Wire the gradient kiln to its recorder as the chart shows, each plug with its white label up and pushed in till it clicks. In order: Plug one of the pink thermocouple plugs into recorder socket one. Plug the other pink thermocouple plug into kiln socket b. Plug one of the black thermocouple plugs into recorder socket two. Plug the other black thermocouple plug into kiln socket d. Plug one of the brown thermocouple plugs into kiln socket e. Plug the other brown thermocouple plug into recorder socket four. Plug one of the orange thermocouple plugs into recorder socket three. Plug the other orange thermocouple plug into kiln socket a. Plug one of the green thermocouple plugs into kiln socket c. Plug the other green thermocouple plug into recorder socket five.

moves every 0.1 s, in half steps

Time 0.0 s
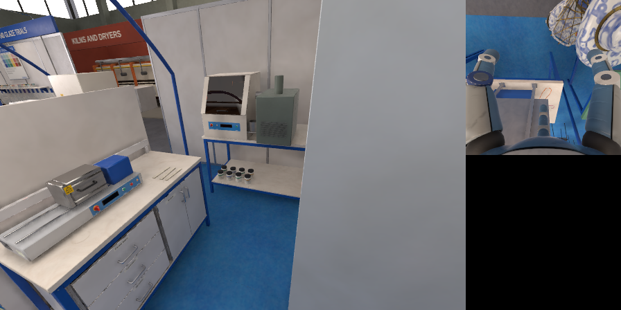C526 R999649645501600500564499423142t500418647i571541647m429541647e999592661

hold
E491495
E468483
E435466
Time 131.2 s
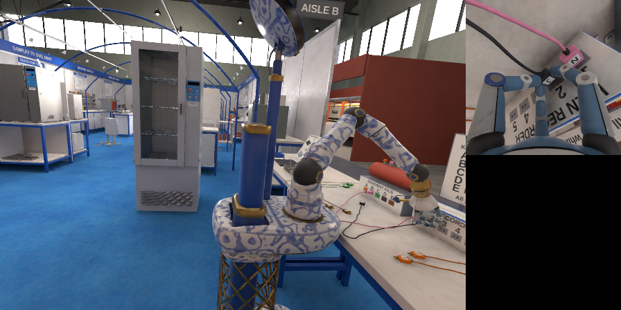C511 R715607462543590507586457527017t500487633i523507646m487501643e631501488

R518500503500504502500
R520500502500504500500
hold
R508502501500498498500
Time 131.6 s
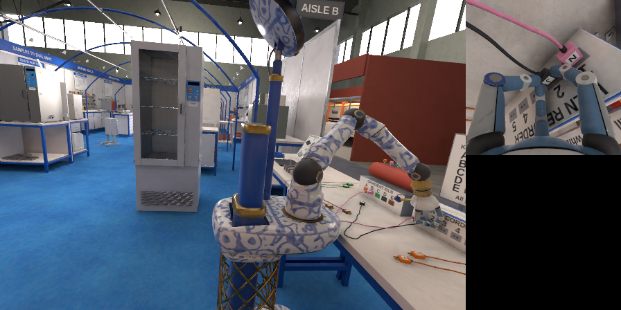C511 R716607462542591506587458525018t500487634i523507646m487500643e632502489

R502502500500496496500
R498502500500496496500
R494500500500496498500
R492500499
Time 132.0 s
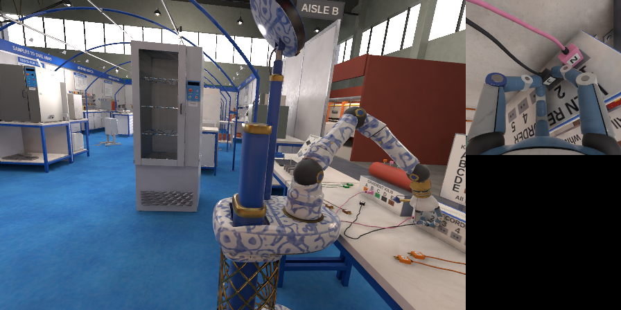C511 R715607462544590507585456528017t500489633i522510646m487502644e632501487

R494500500500498500500i485499495m515498492
R496500500i485497495
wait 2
Ri508505500m494504499
Ri510506499m492504499
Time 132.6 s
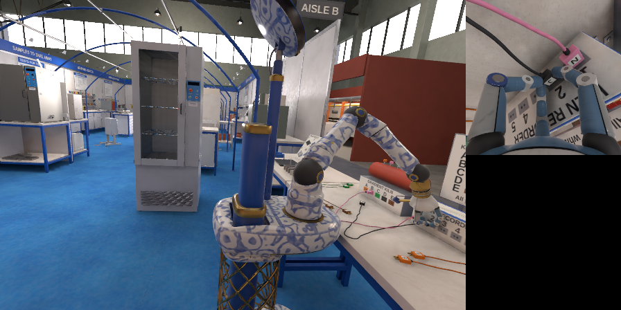C511 R715607462544590508585456528018t500490632i523512647m485504644e631500487

Rm492504499
Rm491506500
Ri501501501m497504502
Ri499500502m500502502
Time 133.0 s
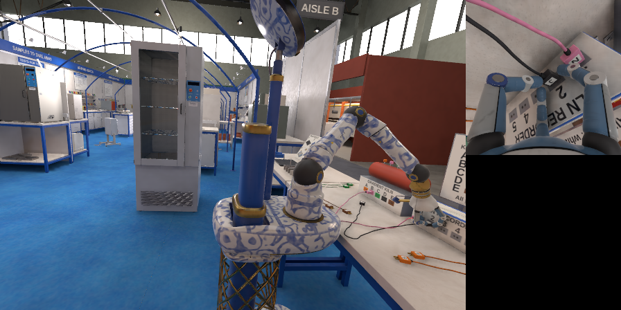C511 R715607461544590507585456528030t500490632i530516646m476510643e631500487

Ri497499503m502500502
Ri496497502m503500501
Ri495497501m502500500
Ri498498499m501500500
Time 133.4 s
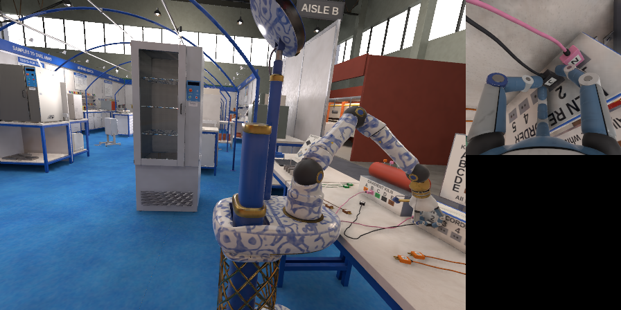C511 R715607462544590508585456528026t500490632i526514649m479510645e631500487

Ri501501499m501501501
Ri502502498
R498498500i502502499
R496490500m502501501e493498508
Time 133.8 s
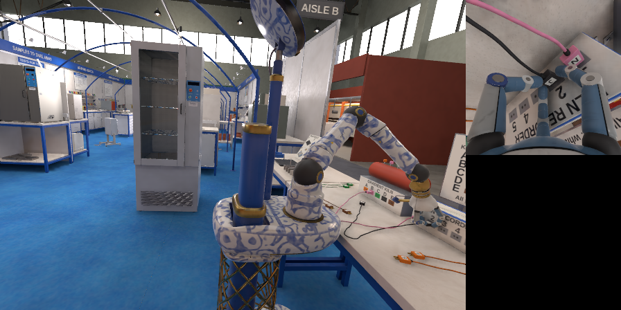C511 R714607462544590507585456528027t500490632i527515647m479511646e631500487

R490482499m501501501
R476470498500498500500
R462462499500494500500
R452464522500484500500
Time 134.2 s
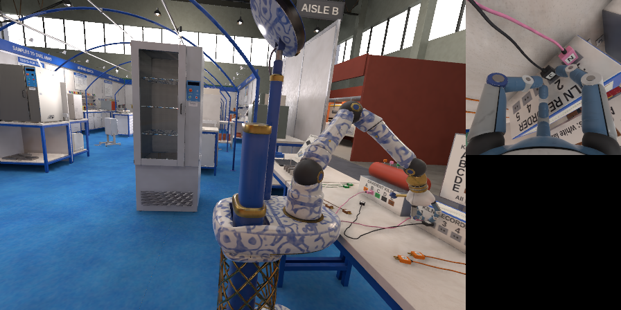C511 R709601462544589509584456531027t500490632i527516647m480512647e626495486

R450472552502476500500
R460482579502470500500
R469492594502468500500e467486511
R476498600500466502500
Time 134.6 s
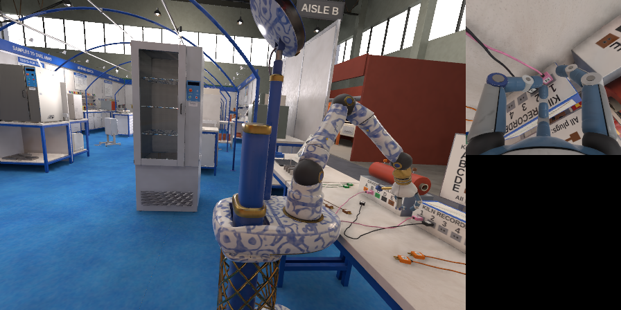C511 R700598479541589519575455548027t500490632i527516647m480512647e617489486

R478500603502466502500
R480502603502466500500
R482504601502466500500e492504521
R480506603502466500500e494510526
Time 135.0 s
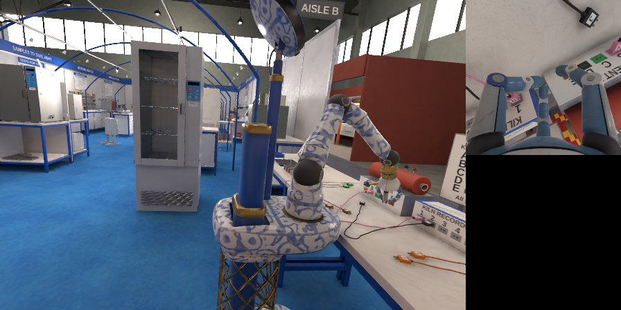C511 R696598501534589529561455565027t500490632i527516647m480512647e613489490

R480508603504468500500e496512524
R478510597504468500500
R479514591502470500500
R480518577502474500500
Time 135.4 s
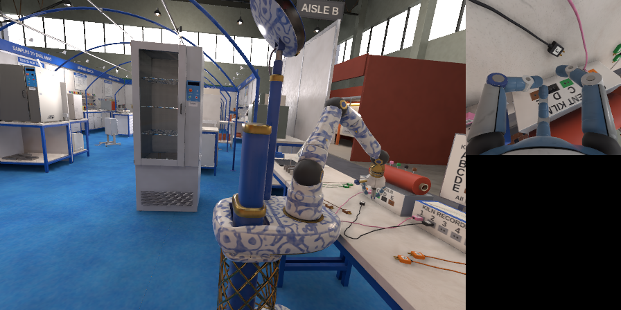C511 R691601522527589537545455577027t500490632i527516647m480512647e613492495

R481518563502478500500
R487514541502486500500
R490510525502492500500
hold
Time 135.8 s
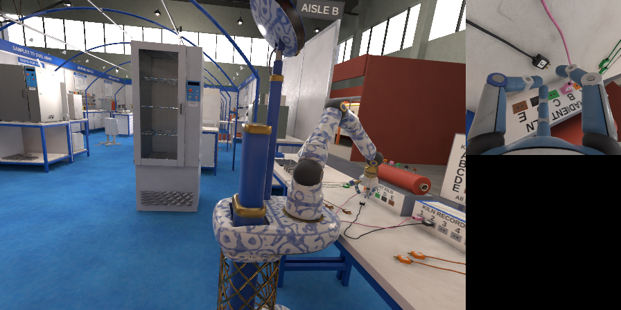C511 R688604530523589540538454580027t500490632i527516647m480512647e614494497

R500502502500498500500
hold
hold
R500502500
R500508500
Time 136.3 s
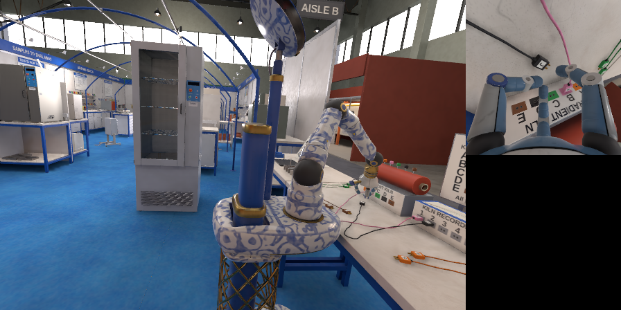C511 R688604530522589540538454580027t500490632i527516647m480512647e614494498

R502518500
R504526500e513516513
R506534500500502500500
R504540500
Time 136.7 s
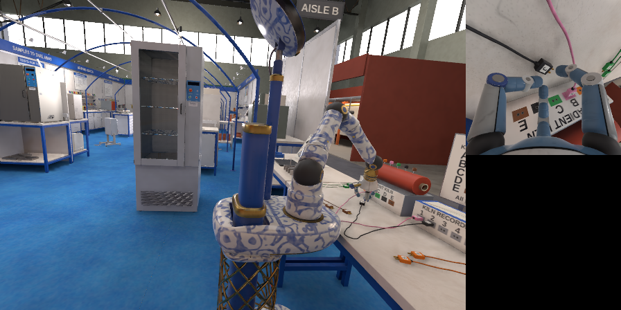C511 R689610530523589540538454580027t500490632i527516647m480512647e617497500

R502536500502502500500
R500530500
R500520500
R500514500
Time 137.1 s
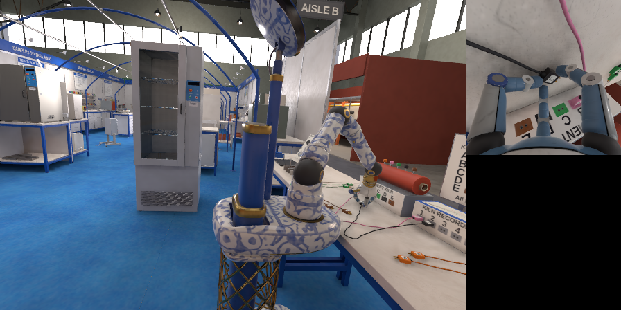C511 R689616530523589540539454580027t500490632i527516647m480512647e621501501

hold
hold
hold
hold
Ri491495500m508495500
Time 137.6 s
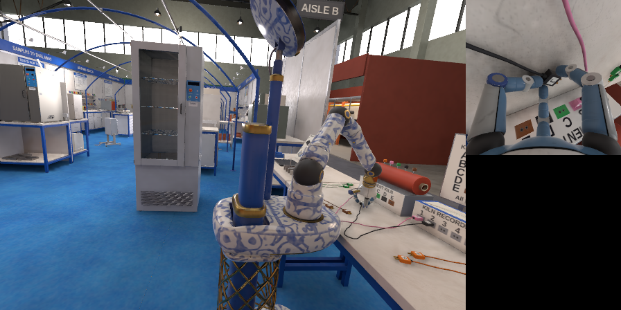C511 R689617530523589540539454580026t500490632i527516647m480512647e621501501

Ri489494500m516490492
Ri483490493m516490491
Ri483491492m517492490
Ri483492493m518496490
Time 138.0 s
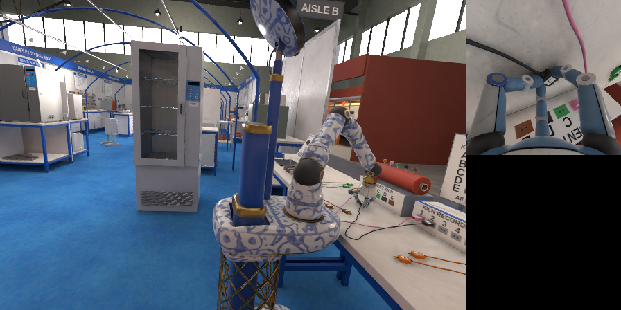C511 R689617530523589540539454580017t500490632i522510646m486503644e621501501

Ri484494494m520498490
Ri484495494
Ri483495494m519498490
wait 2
R500492500
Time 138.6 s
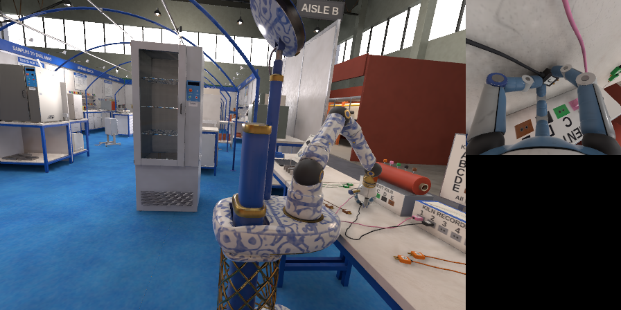C511 R689617530523589540539454580017t500490632i523510647m487503644e621501501

R500480500
R500468500500506500500
R498460500500512500500
R498460500500522500500
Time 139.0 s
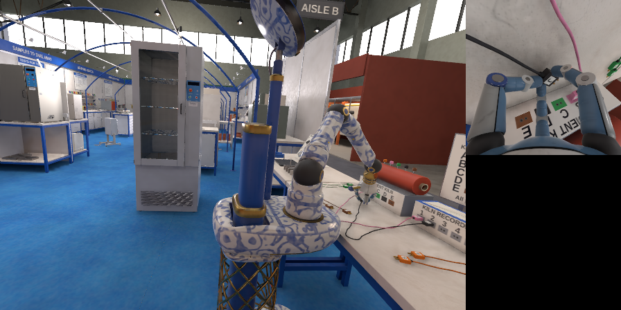C511 R689611530525588540542453578017t500490632i523509647m487503644e617497499

R498464498500530500500e459482507
R500464498500534500500
R500464498500536500500
R505472490500536500500
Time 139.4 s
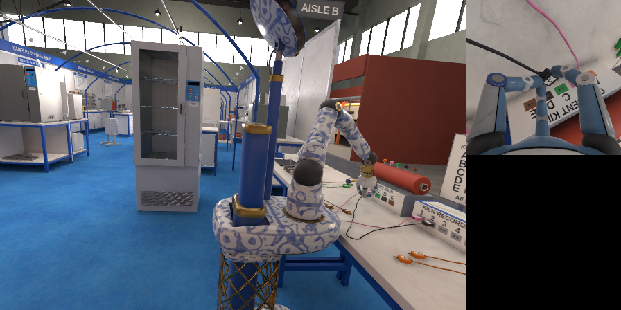C511 R690603529533588533559453566017t500490632i523509647m487503644e609493501

R511482487498536500500
R521494490498536500500
R526506496500536500500
R530516500500536500500
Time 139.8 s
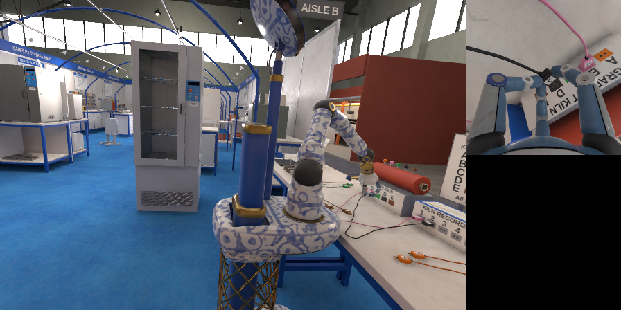C511 R694602527540589523575454548017t500490632i523509647m487503644e605496506

R530518502500532500500
R534518503500524500500
R538520503500516500500
R534516503e516534523
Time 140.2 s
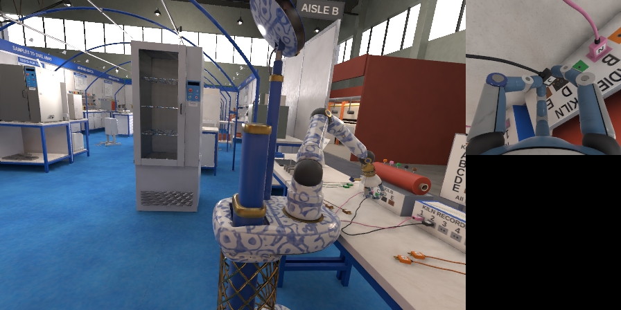C511 R701606527543589514582454533017t500490632i523509647m487503644e607504514

R524512502500502498500e513522513
Re508508503
hold
R500498500
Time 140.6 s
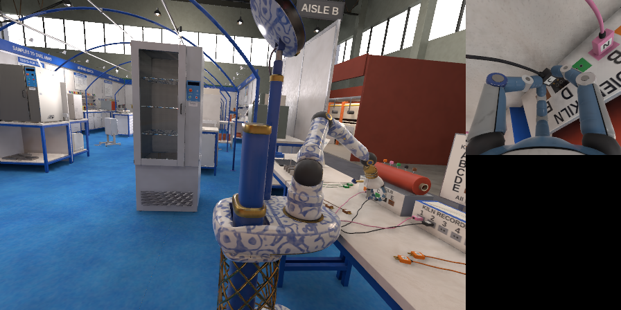C511 R704607527544589514582454533017t500490632i523509647m487503644e608507516

hold
R502500500
R504500500502502500500
R508500501502504502500
R510498501504504502500
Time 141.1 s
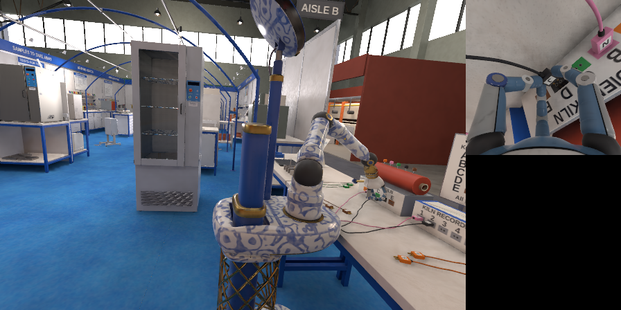C511 R705607528544589514583454531017t500490632i523509647m487503644e609508516

R512498501504504502500
R510498501
R510500501
R510500501500502500500
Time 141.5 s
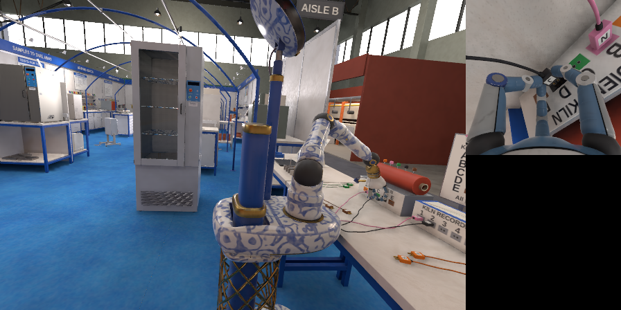C511 R708607528543589515584454529017t500490632i523509647m487503644e611509516

R510500501
R512498501500504500500
R514498501500506502500
R516500501500506502500
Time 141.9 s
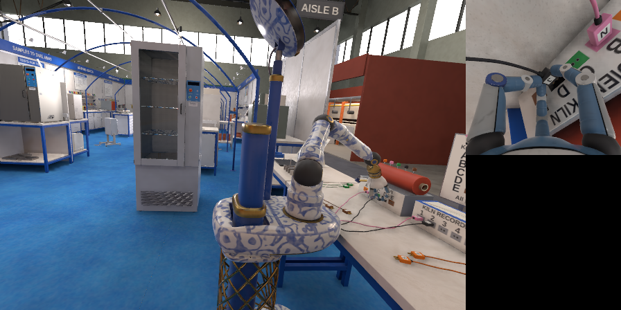C511 R709607528543589513585455526017t500489633i524508647m487503644e612511517

R514502501500506502500i482497494
R516500501i482498494
R518500501500504500500i482499494
R520500502500506500500t500504498
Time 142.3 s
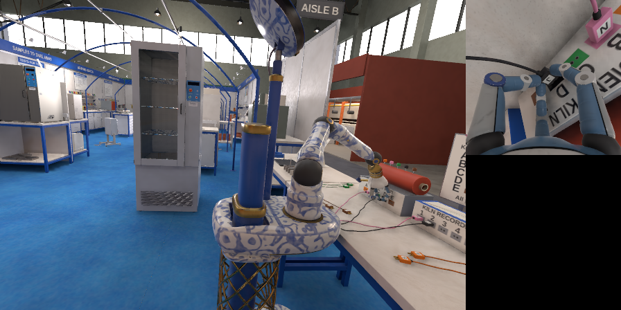C511 R711607528542590512587457524017t500487633i524506646m488502644e613513518

R522500504i482501495m517500491
hold
R508502501500498498500
R502502500500496498500
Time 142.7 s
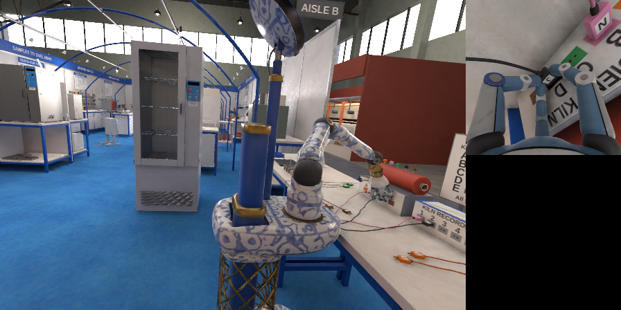C511 R712607528542590511587457523017t500487633i524506646m488501643e613514518

R498502500500496498500
R496502498500496496500
R494500498
Rt500502499i482498494
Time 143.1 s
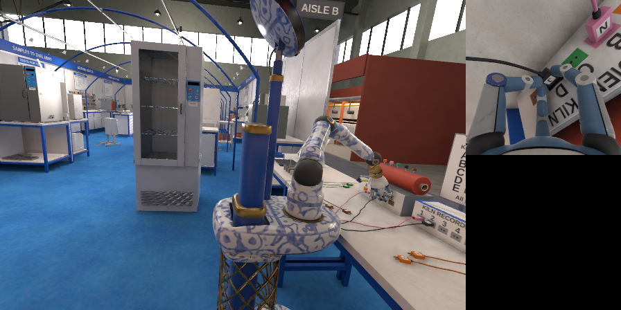C511 R711607528543589513586455525016t500490632i524509647m487504644e612512517

Rm518497490
R498500500t500499501i482496494
hold
Rt500500499i507504500m492504499
Ri510506500
Rm492504499
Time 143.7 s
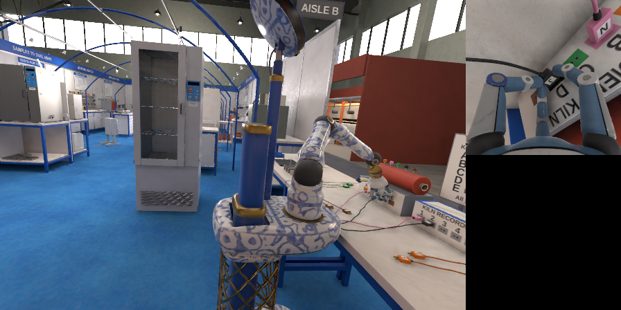C511 R710607528543589513586455525022t500490631i528512647m483506643e612512517

Rt500500501i506504500m491506501
Rt500500501i499502500m497504503
Ri496501500m501503503
Rm506502503
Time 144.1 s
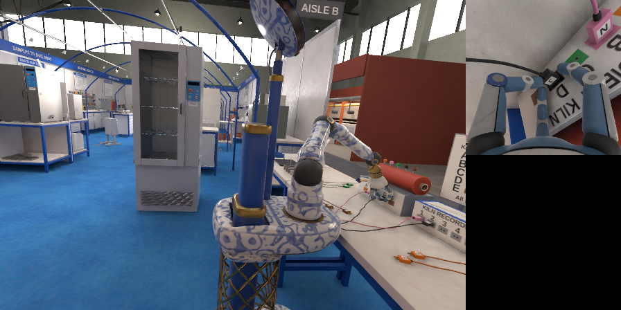C511 R710607528543589513586455525030t500490632i531516647m477510645e612512517

Ri497499500m509503502
Rm508503502
Rm504503501
Rm499502500
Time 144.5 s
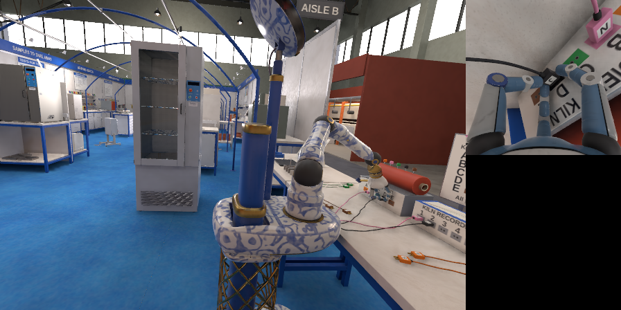C511 R710607528543589513586455525024t500490632i528515647m485512648e612512517

Rm493502498
Rm490501499
R500498500m489499498
R496488498m490500498
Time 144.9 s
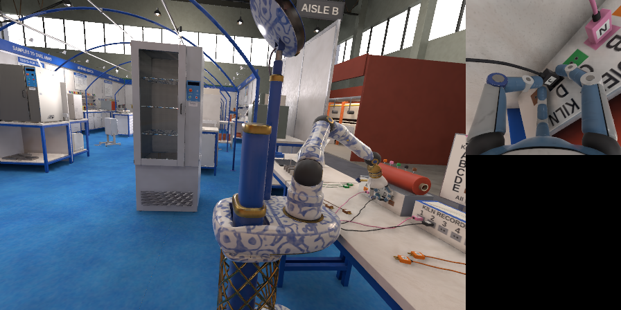C511 R710607528543589513586455525029t500490632i528515647m476510645e612512517

R488478497m494502499
R472468498500504500500m501502501
R458464497500512500500i500501500m506501502e449480510
R450468494498522502500m507500502e436492521
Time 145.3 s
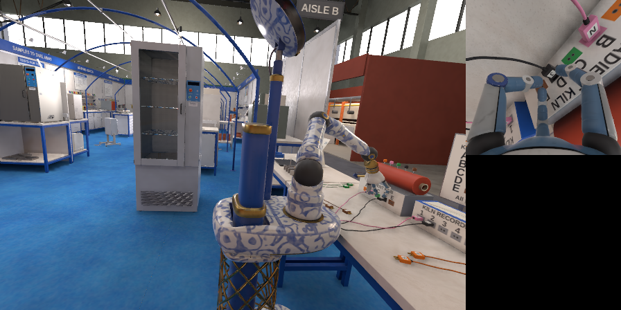C511 R704600527544589511587455520030t500490632i528515647m476512646e605507517

R449478490498530502500m506499501e432502527
R447486486498536500500i500501499
R445492484498538500500
R445498482498538500500
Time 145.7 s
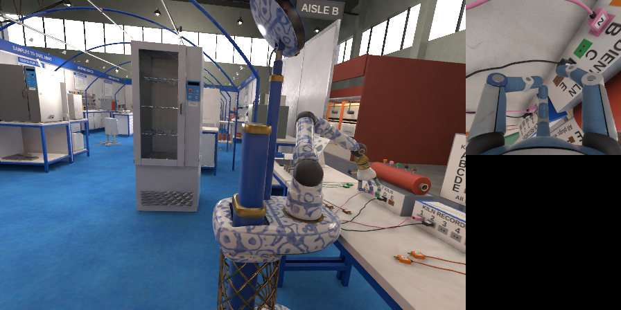C511 R694597524545589500589455501027t500490632i528516647m480511647e591508522

R445502480498538500500
R444502478498538500500
R444502478498538502500e442536528
R446504478498538502500e444540526
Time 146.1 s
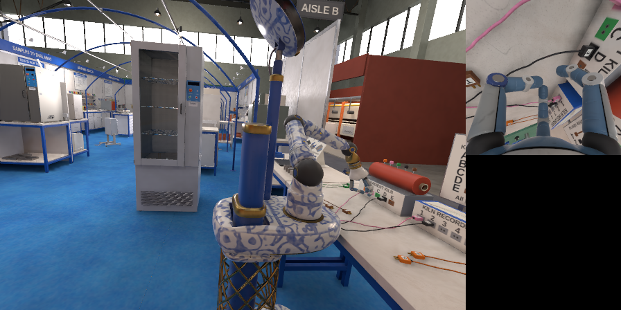C511 R681597519543589486585455474027t500490632i528516646m480511647e578513527

R448504478498538500500e448540520
R446506478498538500500e453538516
R446506478498536502500e457536515
R448506478498536502500
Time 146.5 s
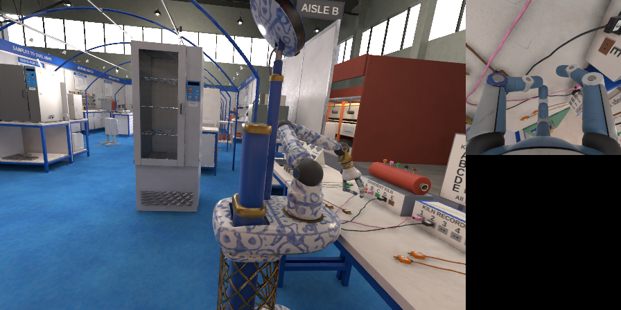C511 R669598514538589475575455452027t500490632i528516646m480511647e568521530

R448508478498538502500
R448510478498538502500
R448512478498536502500
R447514480498536502500
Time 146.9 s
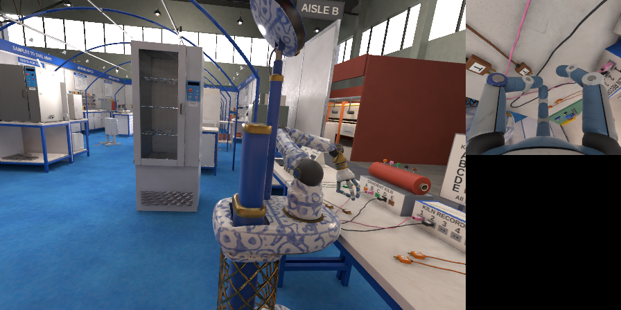C511 R658601509529589465560455434027t500490632i528516646m480511647e560527532

R453514482498534502500
R461514485498530502500
R469514488498524502500
R479510492500516502500e494516504
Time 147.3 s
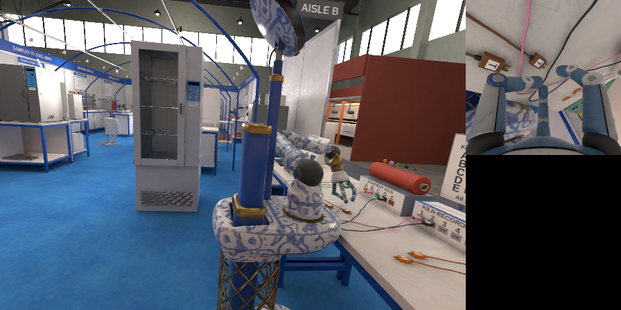C511 R649603506521589459546454424027t500490632i528516646m480511647e556531532

R486506495500510500500
hold
hold
hold
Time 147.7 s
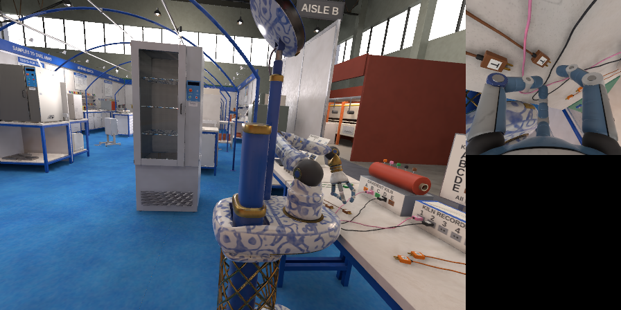C511 R648604506520589459544454423027t500490632i528516646m480511647e555533533

R502504500
R502510502502500502500
R504518504502502502500
R504524504
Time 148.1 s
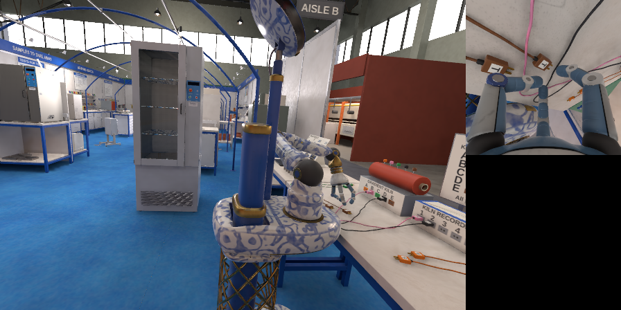C511 R649607506519589459543455422027t500490632i528516646m480511647e557533533

R504532504502502500500
R504536502504504502500
R502536502
R502530500
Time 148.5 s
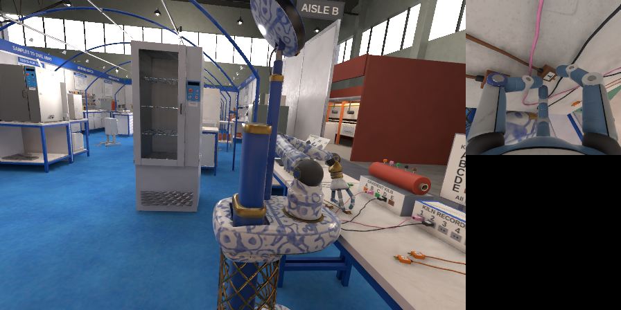C511 R649613507517590460542456421027t500490632i528516646m480511647e560536535

R500520500
R500512500
hold
hold
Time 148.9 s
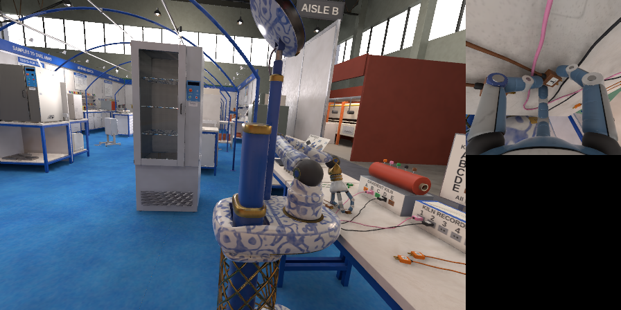C511 R649616507517590460542456421027t500491632i528516646m480511647e560537535

hold
hold
R500498500502500498500
R500498502
R498498502e496504500
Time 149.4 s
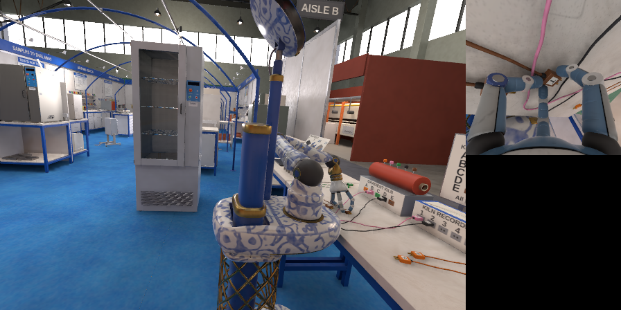C511 R649616507518590461542457420027t500491632i528516646m480511647e560537535

Re494510502
hold
hold
Ri492495500m508495500
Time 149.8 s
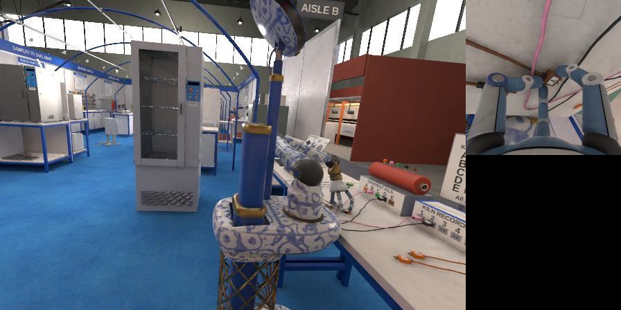C511 R649616507518590461542457420027t500491632i528516646m480511647e559538535

Ri491495501m516491492
Ri484490493m516491491
Ri483491492m517492490
Ri483492493m518495490
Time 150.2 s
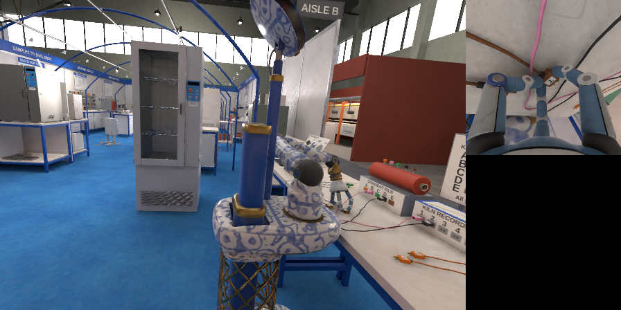C511 R649616507518590461542457420017t500490632i523511646m487503644e559538535

Ri484495495m519498490
hold
Rm519498489
hold
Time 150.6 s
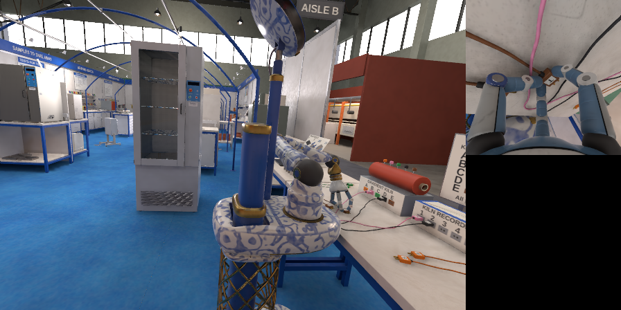C511 R649616507518590461542457420016t500490632i523510646m487503643e559538535

hold
R504490500
R506478500500498500500
R508464501500492500500
